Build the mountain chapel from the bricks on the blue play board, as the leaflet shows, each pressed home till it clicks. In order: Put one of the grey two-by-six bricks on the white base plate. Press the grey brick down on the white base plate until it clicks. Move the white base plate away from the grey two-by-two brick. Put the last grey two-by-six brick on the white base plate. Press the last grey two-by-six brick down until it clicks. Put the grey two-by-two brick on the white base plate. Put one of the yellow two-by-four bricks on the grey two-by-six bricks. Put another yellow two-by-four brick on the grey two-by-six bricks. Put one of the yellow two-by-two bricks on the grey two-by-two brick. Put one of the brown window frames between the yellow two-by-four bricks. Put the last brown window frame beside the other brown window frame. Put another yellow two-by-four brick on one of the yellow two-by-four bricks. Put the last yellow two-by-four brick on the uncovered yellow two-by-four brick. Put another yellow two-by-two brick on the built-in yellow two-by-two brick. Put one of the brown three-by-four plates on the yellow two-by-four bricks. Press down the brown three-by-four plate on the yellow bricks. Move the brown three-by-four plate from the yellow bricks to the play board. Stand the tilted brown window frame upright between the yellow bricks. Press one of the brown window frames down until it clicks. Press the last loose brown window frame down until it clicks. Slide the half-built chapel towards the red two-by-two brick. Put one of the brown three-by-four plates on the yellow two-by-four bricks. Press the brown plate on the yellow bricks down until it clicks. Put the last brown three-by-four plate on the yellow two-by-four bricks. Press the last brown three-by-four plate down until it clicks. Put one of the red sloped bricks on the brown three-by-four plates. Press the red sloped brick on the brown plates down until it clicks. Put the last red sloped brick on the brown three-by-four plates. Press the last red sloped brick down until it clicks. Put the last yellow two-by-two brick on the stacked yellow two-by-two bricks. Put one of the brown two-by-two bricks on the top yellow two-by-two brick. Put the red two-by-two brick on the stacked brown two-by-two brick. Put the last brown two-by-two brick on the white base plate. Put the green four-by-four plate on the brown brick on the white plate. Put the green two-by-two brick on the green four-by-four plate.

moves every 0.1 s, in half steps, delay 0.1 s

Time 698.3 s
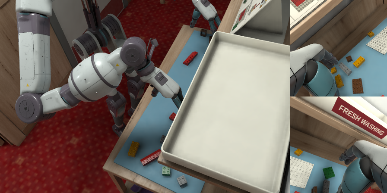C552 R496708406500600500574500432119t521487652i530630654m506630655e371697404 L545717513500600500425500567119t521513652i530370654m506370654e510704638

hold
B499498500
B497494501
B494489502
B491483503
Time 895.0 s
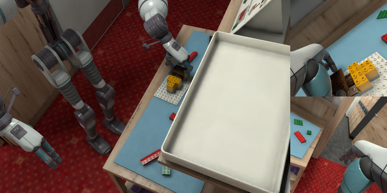C552 R381708363500600500578500438119t521486652i530630654m506630655e248659400 L512747481504600501415503553033t523479637i523405640m508446587e474698610

L497506499
hold
L501506497
hold
L502508499
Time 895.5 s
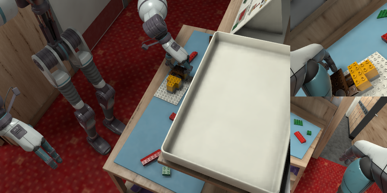C552 R381708363500600500578500438119t521486652i530630654m506630655e248659400 L512747481506600502415504553033t523479637i523405640m508446587e474698610

L500510500
hold
hold
L500514500
L500516500
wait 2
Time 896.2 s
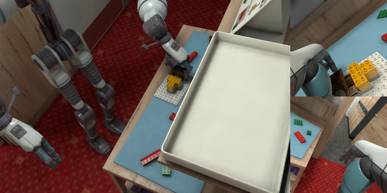C552 R381708363500600500578500438119t521486652i530630654m506630655e248659400 L512748481506600501415504553033t522479637i523405640m508446587e474699610

hold
L502510499504500494500
L502506499508500488500
L500506500
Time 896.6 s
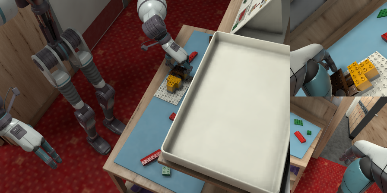C552 R381708363500600500578500438119t521486652i530630654m506630655e248659400 L512747481509599504416506553033t523479637i523406640m508446587e474699608

L498506501502500495500
Li501504499
L499508498
hold
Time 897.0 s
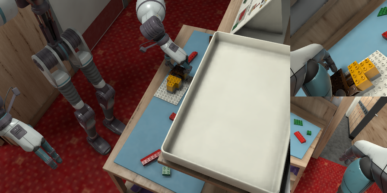C552 R381708363500600500578500438119t521486652i530630654m506630655e248659400 L512747481511599505416507553032t523479637i524406640m508446587e474700608

L501508497
hold
L500510500
hold
L500512500
L500514500
L500516500
hold
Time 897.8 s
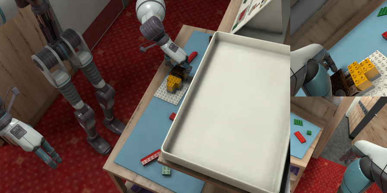C552 R381708363500600500578500438119t521486652i530630654m506630655e248659400 L512747481512599505416507553033t522479637i524406640m508446587e473700608

L502516499
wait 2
L502506499t501498500i500502499
L502498499t500500501i500501500e505492502
L502496499t500501501i500500501e505492502
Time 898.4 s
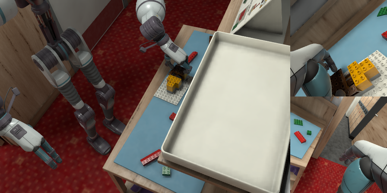C552 R381709363500600500578500438119t521486652i530630654m506630655e248659400 L511747481511599505416507553033t522479637i524406640m508446587e473700608

L502494499t499501502i500499503
L498496501t499501502i499498503
L500488500t499502503i499498503
L500476500t499505509i499498507m500500502
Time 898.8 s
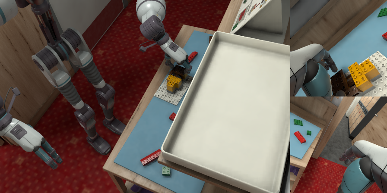C552 R381708363500600500578500438119t521486652i530630654m506630655e248659400 L512745481512599505416507553035t521481640i523404643m508446588e474699608

L500466500t500506512i499491512m500500504
L504466498t499507510i499492509m500500504
L507476497498500501500t500505505i499494504m500500503
L520488491494500502500t501503502
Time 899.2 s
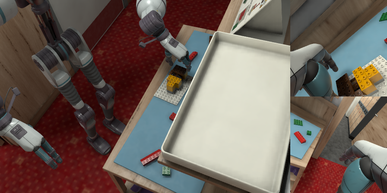C552 R381708363500600500578500438119t521486652i530630654m506630655e248659400 L513739480512599504416508553048t521489652i521395654m508446592e476697608

L531496485491500504500i500499500m500500501
L537500480488502503500
L535504481488502503500
L529508486492500501500
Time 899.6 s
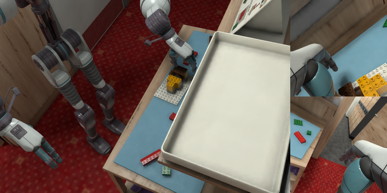C552 R381708363500600500578500438119t521486652i530630654m506630655e248659400 L519738477510600498416509553050t522490653i521394654m508446593e477697607

L518510492494500500500
L507516497
L502518499e499502503
L499520498e500502500
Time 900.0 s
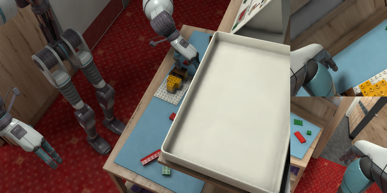C552 R381708363500600500578500438119t521486652i530630654m506630655e248659400 L522741475509599494416511553050t522490653i521394654m508446593e477697607

L500520500
L499520503t499503500
L499526503t500503500
L499530503t499505500
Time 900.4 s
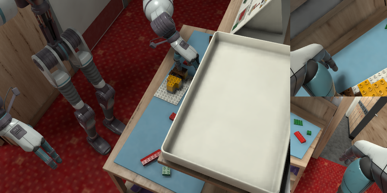C552 R381708363500600500578500438119t521486652i530630654m506630655e248659400 L522742475508600495416510553047t521487653i521394654m508446593e477697606

L499536503
L499540503t500507501
L502546504t500508501
L502546504t501509501
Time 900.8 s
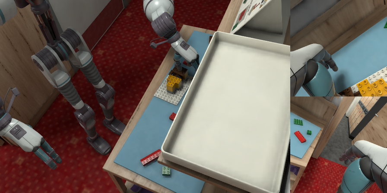C552 R381709363500600500578500438119t521486652i530630654m506630655e248659400 L522742474506600496416507553046t521486652i521394654m508446593e478697605

L500544504t501509501
L500532504t501511501
L500518504
L502504504t501513501
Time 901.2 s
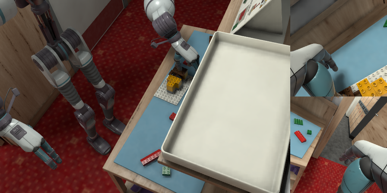C552 R381709363500600500578500438119t521486652i530630654m506630655e248659400 L522743475505600497416506553045t521485653i521394654m508446593e478697605

L499492503t500514500
L496486502t499514500
L496486502
Lt500501500
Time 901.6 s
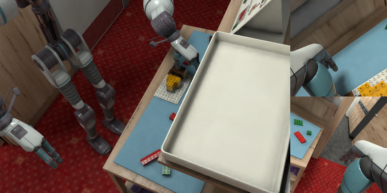C552 R381708363500600500578500438119t521486652i530630654m506630655e248659400 L522740475508599495416510553060t521500654i521394654m508446593e477697607

L500500500t500493500
Lt500491500
hold
hold
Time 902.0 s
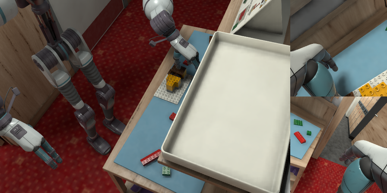C552 R381708363500600500578500438119t521486652i530630654m506630655e248659400 L522740475509599494416511553053t521493654i521394654m508446593e477697607

hold
hold
L498504501
hold
hold
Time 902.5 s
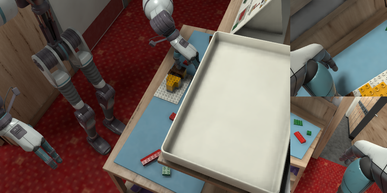C552 R381708363500600500578500438119t521486652i530630654m506630655e248659400 L522740475509599494416511553051t521491654i521394654m508446593e477697607

hold
L500494500
L499490503
L489492509
L477502516
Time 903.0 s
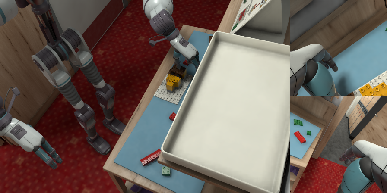C552 R381708363500600500578500438119t521486652i530630654m506630655e248659400 L522738475509599494416511553051t521491654i521394654m508446593e477697607

L477508518
L482514514
L490518507
L496522502501500502500e497500503
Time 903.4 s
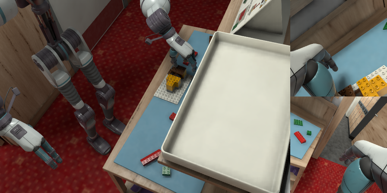C552 R381708363500600500578500438119t521486652i530630654m506630655e248659400 L517740479509599494416511553051t521491654i521394654m508446593e475697611

L498522501t500499500
L501528502
L501534502
L501538502t502499500
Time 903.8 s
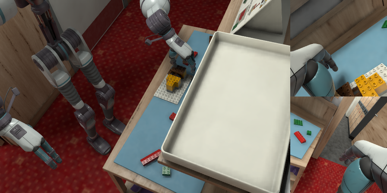C552 R381708363500600500578500438119t521486652i530630654m506630655e248659400 L517741479507600495416509553051t520491653i521394654m508446593e476696610

L501544502t503499500
L503548501
L503554501t504500501
L503558501
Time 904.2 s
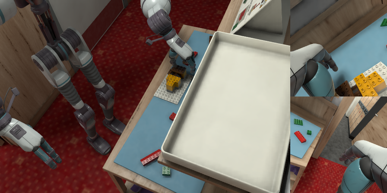C552 R381709363500600500578500438119t521486652i530630654m506630655e248659400 L517741479505600497416506554050t519490652i521394654m508446593e476696609

L503558501t505500502
L503556503t506500502
L503544503t507501502
L505528502
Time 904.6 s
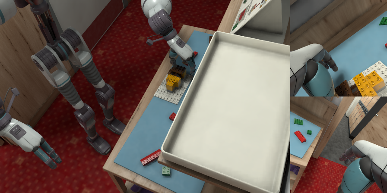C552 R380709363500600500578500438119t521486652i530630654m506630655e248659400 L516742479502600498416503554049t519489652i521394654m508446593e477696609

L504514500t507503502
L502500499t507503502
L500496500
L499494498
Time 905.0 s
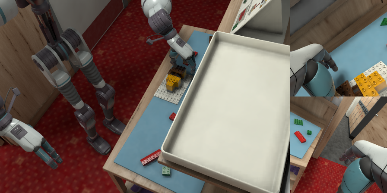C552 R381709363500600500578500438119t521486652i530630654m506630655e248659400 L517741479505600497416505554050t522490654i521394654m508446593e477696610

L499494498
Lt499500500
Lt496499499
Lt495499499
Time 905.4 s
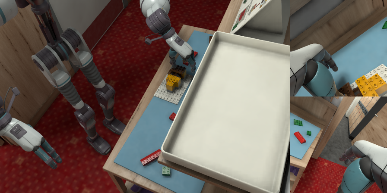C552 R381708363500600500578500438119t521486652i530630654m506630655e248659400 L517739478508600495416510553051t526491655i521394654m508446593e475696611

hold
hold
L499498503
L500492500
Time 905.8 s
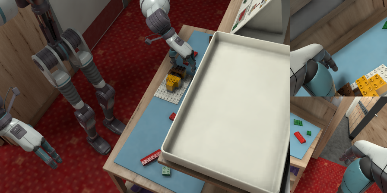C552 R381708363500600500578500438119t521486652i530630654m506630655e248659400 L517740478509599494416510553050t522490654i521394654m508446593e475696611

L505494491
L511502485500500500500e508504483
L510510483e506506484
L509514485
